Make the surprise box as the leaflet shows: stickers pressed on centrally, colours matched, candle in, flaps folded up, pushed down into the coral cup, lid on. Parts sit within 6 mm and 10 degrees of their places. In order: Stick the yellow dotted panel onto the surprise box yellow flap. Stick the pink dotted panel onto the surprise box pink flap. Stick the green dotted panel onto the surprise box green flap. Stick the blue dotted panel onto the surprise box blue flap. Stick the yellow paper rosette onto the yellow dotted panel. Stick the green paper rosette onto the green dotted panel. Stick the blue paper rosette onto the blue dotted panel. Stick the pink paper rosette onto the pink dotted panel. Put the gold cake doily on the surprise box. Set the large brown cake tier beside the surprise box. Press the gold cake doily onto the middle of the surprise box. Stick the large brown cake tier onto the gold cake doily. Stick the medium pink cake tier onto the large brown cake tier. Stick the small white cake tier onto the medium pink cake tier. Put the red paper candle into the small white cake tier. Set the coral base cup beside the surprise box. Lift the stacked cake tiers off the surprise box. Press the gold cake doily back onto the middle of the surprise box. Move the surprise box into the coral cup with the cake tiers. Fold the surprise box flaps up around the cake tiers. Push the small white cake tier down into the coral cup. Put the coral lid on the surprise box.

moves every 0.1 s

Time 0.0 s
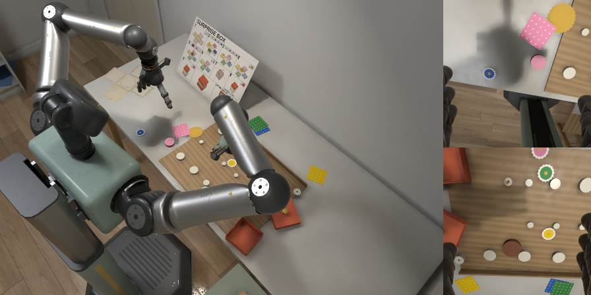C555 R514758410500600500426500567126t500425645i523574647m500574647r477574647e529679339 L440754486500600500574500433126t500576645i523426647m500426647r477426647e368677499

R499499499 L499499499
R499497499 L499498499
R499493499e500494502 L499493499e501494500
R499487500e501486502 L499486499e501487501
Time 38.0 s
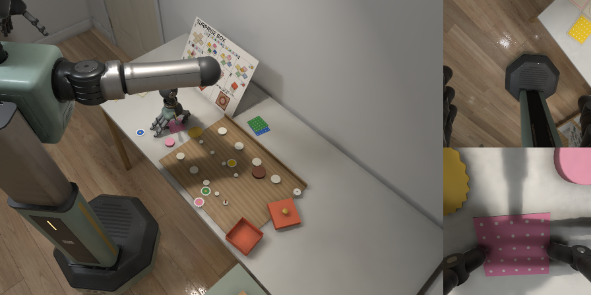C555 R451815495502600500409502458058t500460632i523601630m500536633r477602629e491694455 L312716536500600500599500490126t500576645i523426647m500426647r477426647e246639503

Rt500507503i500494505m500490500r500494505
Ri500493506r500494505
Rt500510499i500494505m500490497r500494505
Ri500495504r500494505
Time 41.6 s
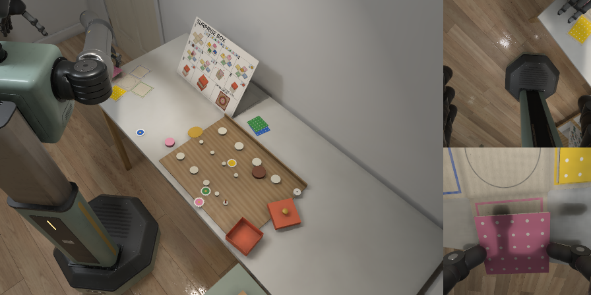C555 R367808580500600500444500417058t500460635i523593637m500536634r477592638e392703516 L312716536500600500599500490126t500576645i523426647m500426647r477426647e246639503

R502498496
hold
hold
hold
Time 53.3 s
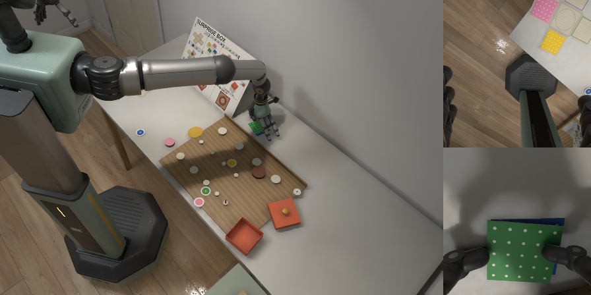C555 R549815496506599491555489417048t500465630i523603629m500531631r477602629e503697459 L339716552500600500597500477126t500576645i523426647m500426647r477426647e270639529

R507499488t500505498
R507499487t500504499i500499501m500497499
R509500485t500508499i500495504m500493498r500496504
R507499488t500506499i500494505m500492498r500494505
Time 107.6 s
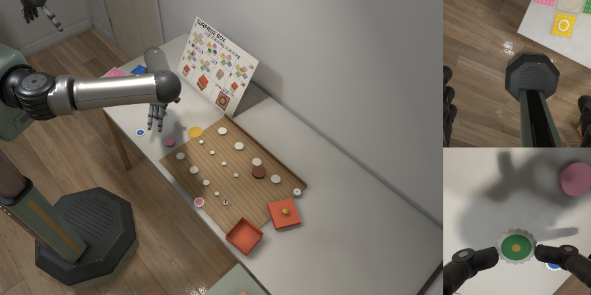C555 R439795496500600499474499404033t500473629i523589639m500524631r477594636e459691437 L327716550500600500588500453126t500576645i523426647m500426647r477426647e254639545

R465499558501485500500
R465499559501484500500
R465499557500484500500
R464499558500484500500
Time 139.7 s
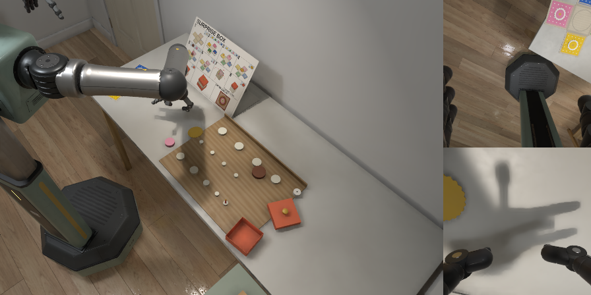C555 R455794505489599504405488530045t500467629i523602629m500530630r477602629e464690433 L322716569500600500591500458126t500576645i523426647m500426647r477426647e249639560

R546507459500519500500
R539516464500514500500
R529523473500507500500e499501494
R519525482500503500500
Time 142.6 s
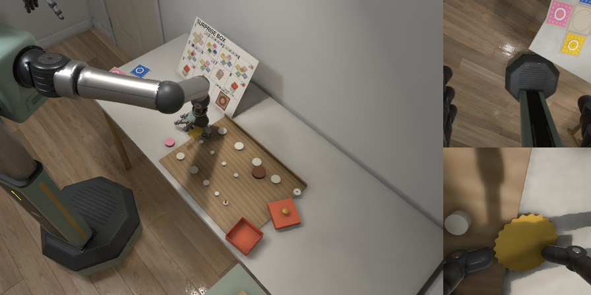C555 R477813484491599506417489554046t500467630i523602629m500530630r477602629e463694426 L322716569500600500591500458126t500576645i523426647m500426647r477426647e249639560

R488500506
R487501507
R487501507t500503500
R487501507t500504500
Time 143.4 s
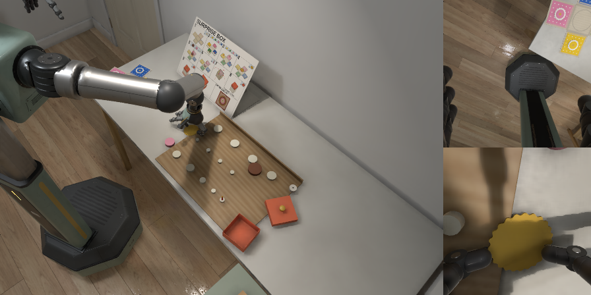C555 R472813488490599506417489554046t500467630i523602629m500530630r477602629e463694428 L322716569500600500591500458126t500576645i523426647m500426647r477426647e249639560

R501492498
R499488499
R497487501t500500499
R498491500t500498500
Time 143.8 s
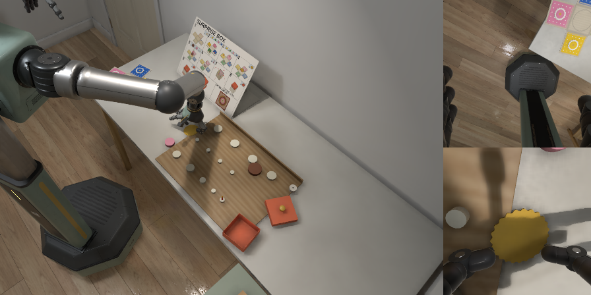C555 R472809488490599507417488554042t500470629i523602629m500530630r477602629e463693426 L322716569500600500591500458126t500576645i523426647m500426647r477426647e249639560

hold
hold
hold
R500502498500502500500
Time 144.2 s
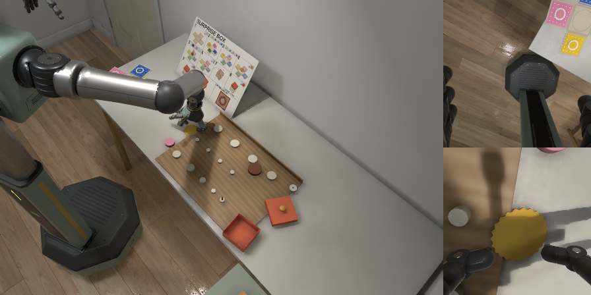C555 R472808488490599506417488554044t500468629i523602629m500530630r477602629e463692425 L322716569500600500591500458126t500576645i523426647m500426647r477426647e249639560

R501504496500503500500
R501506496500502500500
R501507497
R500506498
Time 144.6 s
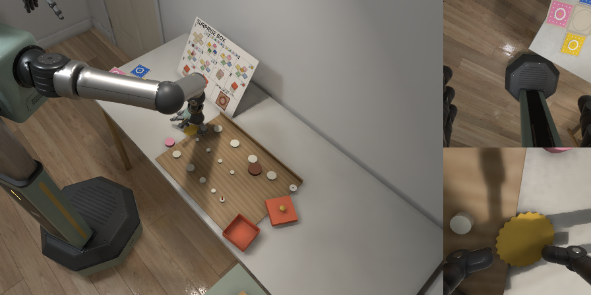C555 R473811487490599507418488557044t500468629i523602629m500530630r477602629e463693426 L322716569500600500591500458126t500576645i523426647m500426647r477426647e249639560

R499504500
R495502503
R490500505
R488500507
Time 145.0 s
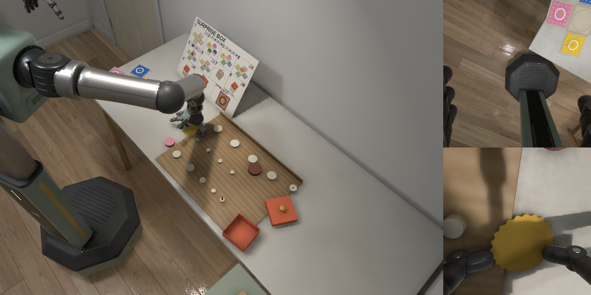C555 R471813488490599507419488557046t500467629i523602629m500530630r477602629e463694427 L322716569500600500591500458126t500576645i523426647m500426647r477426647e249639560

R486500508
R486500509
R488501507t500503500
R493500504
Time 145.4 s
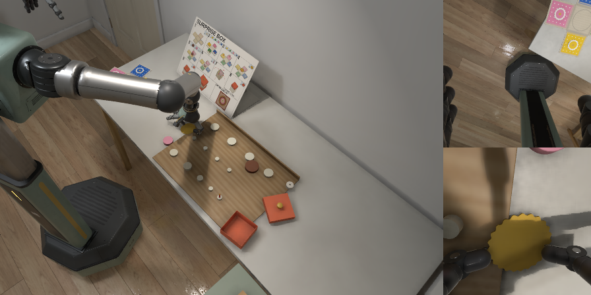C555 R468813490490599507419488557047t500466629i523602629m500530630r477602629e463695428 L322716569500600500591500458126t500576645i523426647m500426647r477426647e249639560

R499499499t500504500
R502496498
R502492498
R499488499
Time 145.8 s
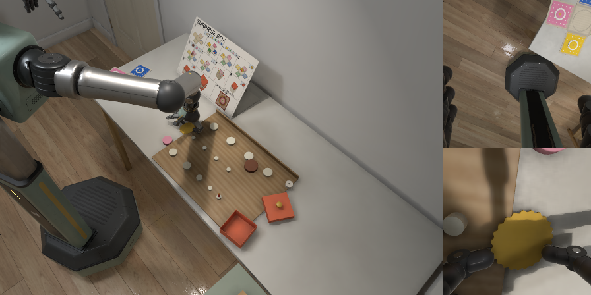C555 R468811490490599507418488557044t500469629i523602629m500530630r477602629e463694428 L322716569500600500591500458126t500576645i523426647m500426647r477426647e249639560

R497487500
R497491500t500499500
hold
hold
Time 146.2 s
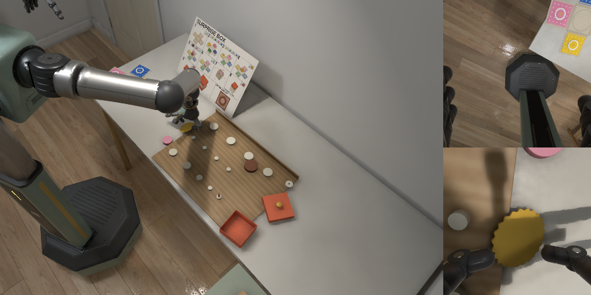C555 R467808490490599507418488557044t500469629i523602629m500530630r477602629e463693426 L322716569500600500591500458126t500576645i523426647m500426647r477426647e249639560

Rt500499500
hold
hold
R495498502500500499500t500496502m500503503
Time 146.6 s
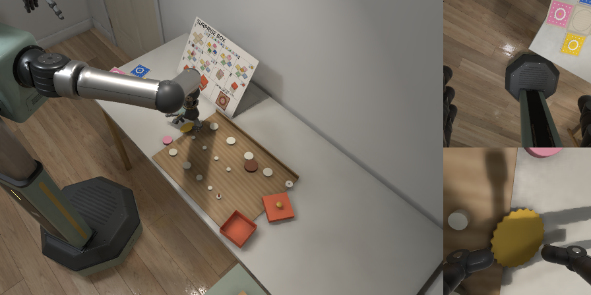C555 R467808490490599507418488557044t500468629i523602629m500530630r477602629e463693426 L322716569500600500591500458126t500576645i523426647m500426647r477426647e249639560

R488498505499498498500t500493507m500507507e502498510
R483499507498496497500t500492509m500508509
R483499508498496496500t500494507
R482500507497495495500t500495504
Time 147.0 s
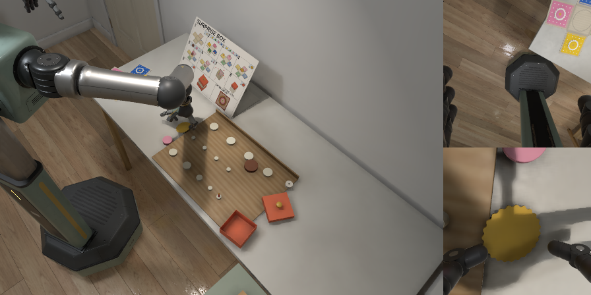C555 R461808494495600504415493553061t500460637i523602629m500539639r477602629e464693430 L322716569500600500591500458126t500576645i523426647m500426647r477426647e249639560

R482500507497495495500t500498501m500500501
R483502507498496496500
R485503506498497497500t500502498
R489503504499498498500
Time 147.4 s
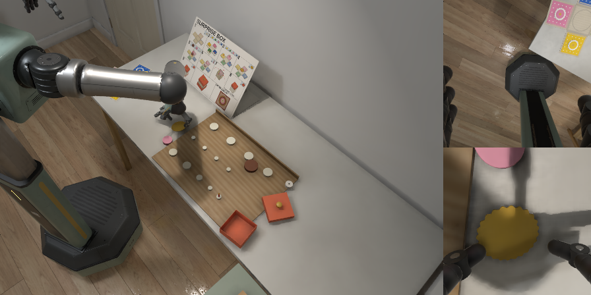C555 R455809496500600500412500548062t500459639i523602629m500539639r477602629e464694436 L322716569500600500591500458126t500576645i523426647m500426647r477426647e249639560

R494501502
hold
hold
Rt500499501
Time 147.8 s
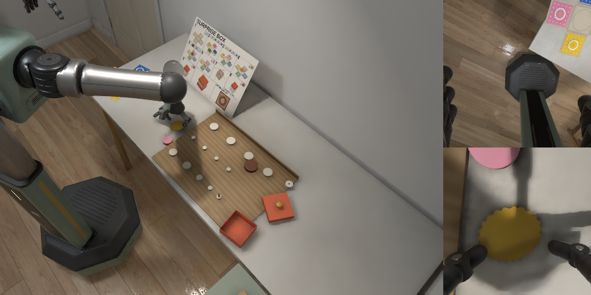C555 R454810497500600500412500547060t500461637i523602629m500539639r477602629e464695437 L322716569500600500591500458126t500576645i523426647m500426647r477426647e249639560

hold
hold
hold
hold
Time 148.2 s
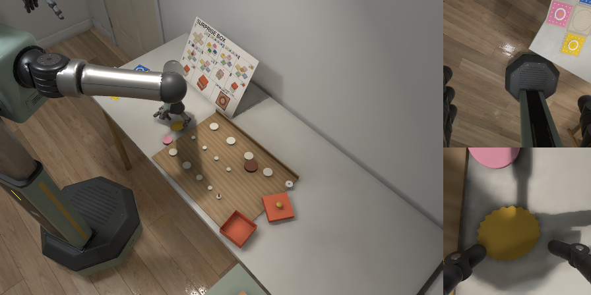C555 R454810497500600500412500547061t500460638i523602629m500539639r477602629e464695437 L322716569500600500591500458126t500576645i523426647m500426647r477426647e249639560

R498500498500496500500
R498502497500491500500
R498504497500491500500
R498504497500492500500
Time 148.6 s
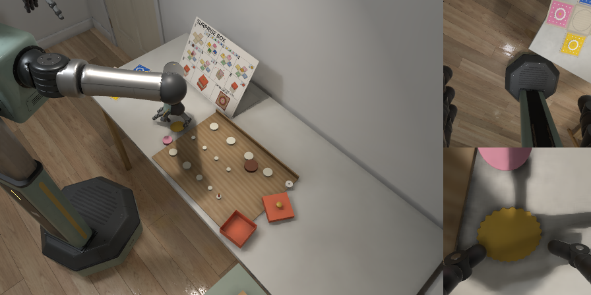C555 R453811496500600500408500539061t500459638i523602629m500539639r477602629e464695437 L322716569500600500591500458126t500576645i523426647m500426647r477426647e249639560

R497503497500493500500
R498503498500495500500
R498505499
R499506499
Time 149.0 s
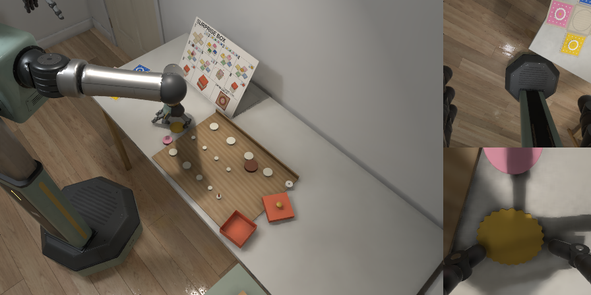C555 R453813495500600500405500532061t500460638i523602629m500539639r477602629e464696438 L322716569500600500591500458126t500576645i523426647m500426647r477426647e249639560

R499506499
R499507500
R499507500
hold
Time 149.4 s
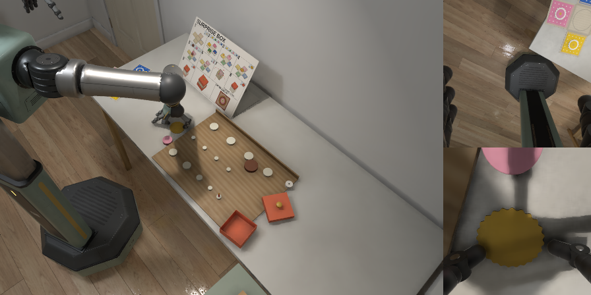C555 R453814495501600500405501532061t500459637i523602629m500538639r477602629e464696438 L322716569500600500591500458126t500576645i523426647m500426647r477426647e249639560

hold
Rm500496496
R499507500500500500500t500501500m500494493
hold
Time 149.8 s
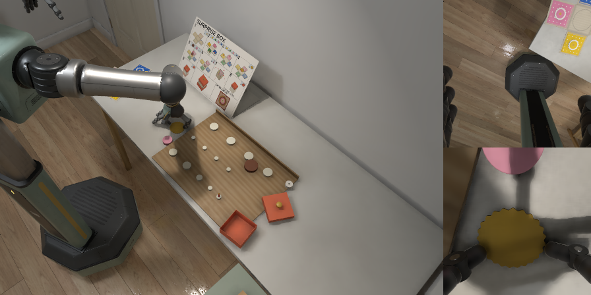C555 R453814495502600500405502532056t500460636i523602629m500534634r477602629e464696439 L322716569500600500591500458126t500576645i523426647m500426647r477426647e250639560

Rt500502500m500499501
Rt500506500i500498502m500497503r500497503
Rt500509500i500495504m500493502r500494505
Ri500494505m500491500
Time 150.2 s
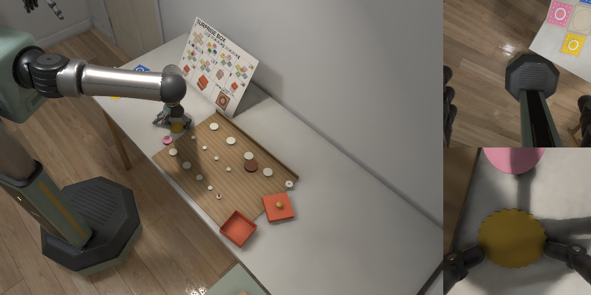C555 R453814495503600499405503532056t500459635i523600631m500533635r477599632e464697439 L322716569500600500591500458126t500576645i523426647m500426647r477426647e250639560

Rt500511499i500494505m500491497r500494505
R498505500t500511497i500494505r500494505
R498505500i500493505m500491496r500493505
Ri500493504
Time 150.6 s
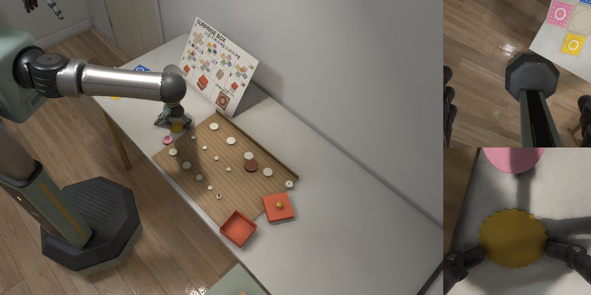C555 R453815496502600500405502532056t500460634i523594636m500533635r477594636e464697439 L322716569500600500591500458126t500576645i523426647m500426647r477426647e249639560

Rt500510498i500493504r500494504
R499502499t500509499i500493504m500491498r500493504
R499489499500500500500t500508499i500493504m500493498r500493504
R499473500t500507499m500494498r500493504
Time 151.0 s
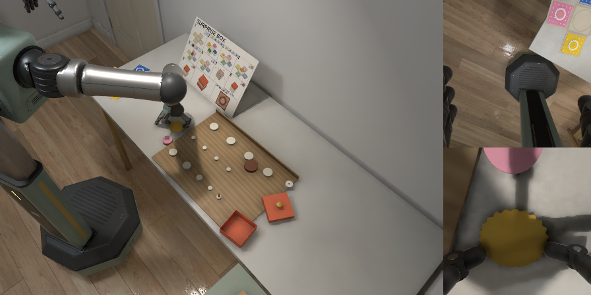C555 R453813496501600500405501532055t500460634i523589639m500534635r477589639e464696438 L322716569500600500591500458126t500576645i523426647m500426647r477426647e249639560

R494458506500498499500t500506499i500495503m500495498r500493504
R486453513500495499500
R473463527499491500500t500505499i500499501m500496499r500498501e501489527
R462480540499488500500i500501500r500502499e499494549
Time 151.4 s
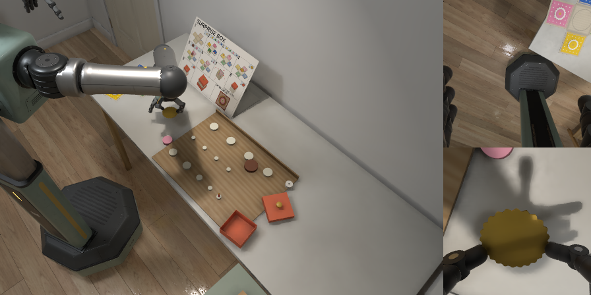C555 R445795504502600500402502522056t500461635i523584641m500535635r477583643e464691440 L322715568500600500591500458126t500576645i523426647m500426647r477426647e249639560

R456492548499487500500t500504499i500503499r500504498
R454498549499486501500i500504498r500505497
R454499549500486501500m500496499
R455499547500486500500i500503498r500503498
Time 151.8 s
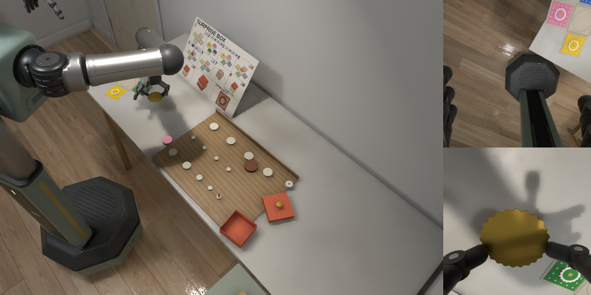C555 R426794526501600500400501501056t500461635i523588640m500535635r477588640e460692466 L322716569500600500591500458126t500576645i523426647m500426647r477426647e249639560

R454498546500486500500r500503498e474503560
R455498546501487501500i500502499e471501555
R455499547501487501500e467501552
R454500548500486501500i500501499e460502553
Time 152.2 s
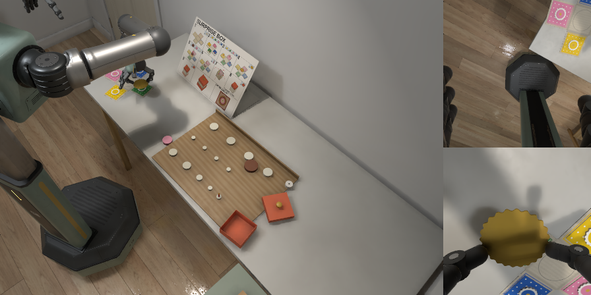C555 R406794547500600500402500480056t500462634i523591638m500535635r477590639e448693491 L322716569500600500591500458126t500576645i523426647m500426647r477426647e249639560

R455504547500486501500r500501499
R458510543500487500500
R465519535501491500500
R475525525501495500500
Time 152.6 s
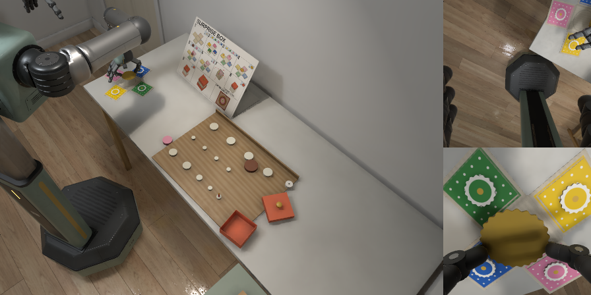C555 R390800565500600499406500465056t500462634i523591638m500535635r477591638e428696509 L322716569500600500591500458126t500576645i523426647m500426647r477426647e249639560

R485525515
R491521508
R497511503501500501500
R499503500
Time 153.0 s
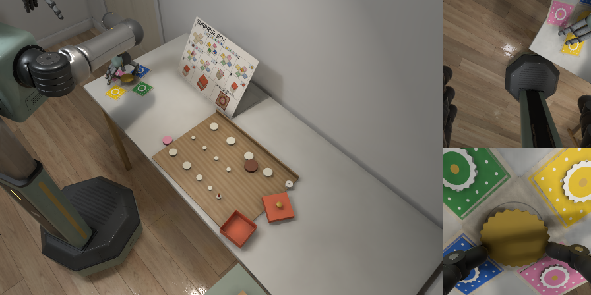C555 R386808569500600499407500464056t500462634i523591638m500535635r477591638e420702514 L322716569500600500591500458126t500576645i523426647m500426647r477426647e249639560

R501499499
hold
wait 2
R501499498
hold
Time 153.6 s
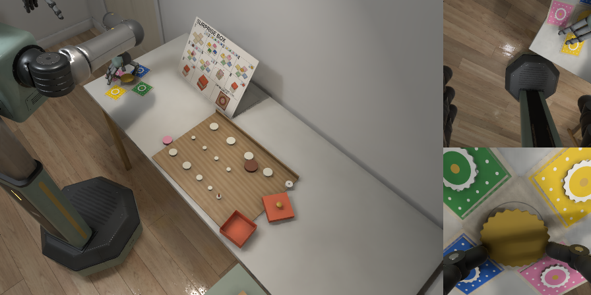C555 R386808569500600500407500463056t500462634i523591638m500535635r477591638e421702513 L322716569500600500591500458126t500576645i523426647m500426647r477426647e249639560

R501499498
hold
hold
hold
R500505500
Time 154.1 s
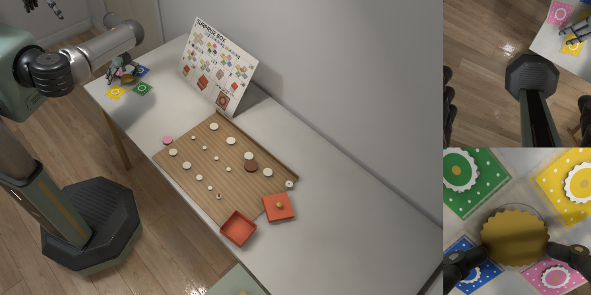C555 R387808569500600500407500464056t500462634i523591638m500535635r477591638e421702513 L322716569500600500591500458126t500576645i523426647m500426647r477426647e249639560

R499510501500500501500
R499511500499500502500
R500510499
R500508499
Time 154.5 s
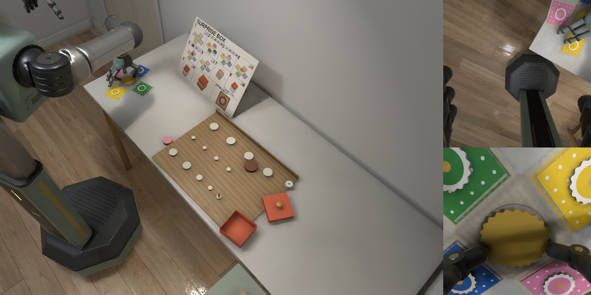C555 R386813569498600499407498464056t500462634i523591638m500535635r477591638e419705514 L322716569500600500591500458126t500576645i523426647m500426647r477426647e249639560

R500508499
R500507499
R500507498
R499507498
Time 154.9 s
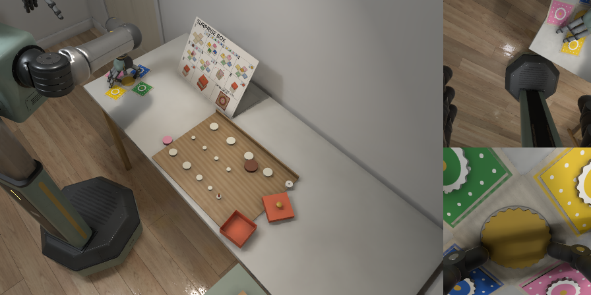C555 R387814570499600500407499464056t500463633i523591638m500537635r477591638e418706514 L322716569500600500591500458126t500576645i523426647m500426647r477426647e249639560

hold
hold
hold
R499503498500500501500t500501501m500496499
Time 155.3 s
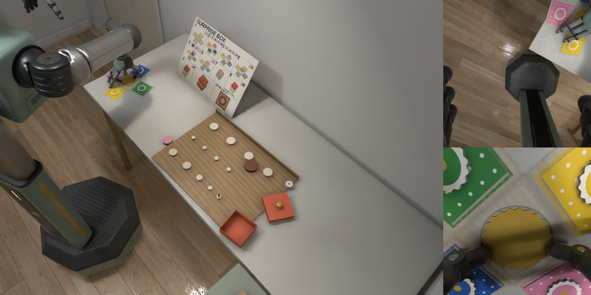C555 R387815570499600500407499464056t500463632i523591637m500537635r477591638e418706514 L322716569500600500591500458126t500576645i523426647m500426647r477426647e249639560

R500500499500500500500m500498500
Rt500500501m500500501
R500499499m500501502
R500498498t500499501m500501502
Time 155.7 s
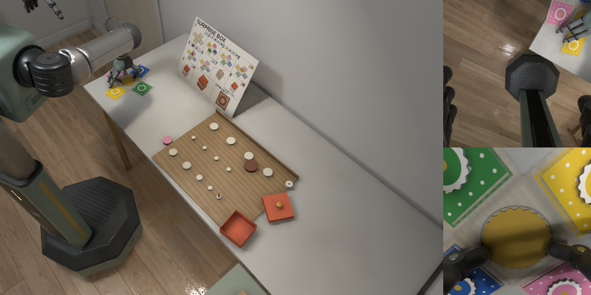C555 R387814570500600500407499464057t500463633i523591637m500537636r477591638e418706514 L322716569500600500591500458126t500576645i523426647m500426647r477426647e249639560

R500497498t500498502m500502502
R500490498t500495505m500505505
R500480499t500496506m500505506
R500468499m500503504
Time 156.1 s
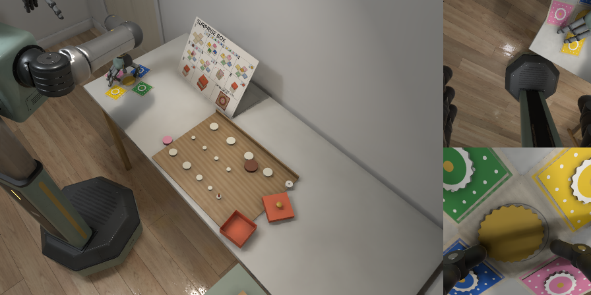C555 R386810570499600500407499464065t500459637i523591638m500542640r477591638e419704514 L322716569500600500591500458126t500576645i523426647m500426647r477426647e249639560

R501461498t500500502e508476501
R500462499e506475501
R500471498e503479501
R500483499t500500499
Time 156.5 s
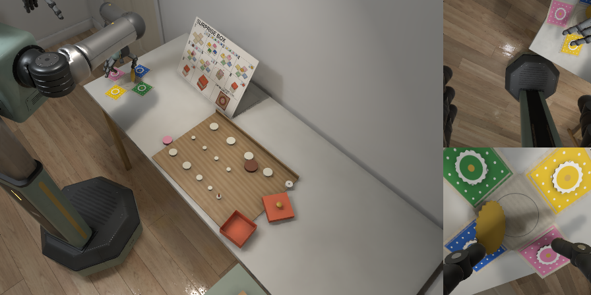C555 R386795570499600500407499464067t500458639i523591638m500543642r477591638e423693513 L322716569500600500591500458126t500576645i523426647m500426647r477426647e249639560

Rt500499500
hold
hold
hold
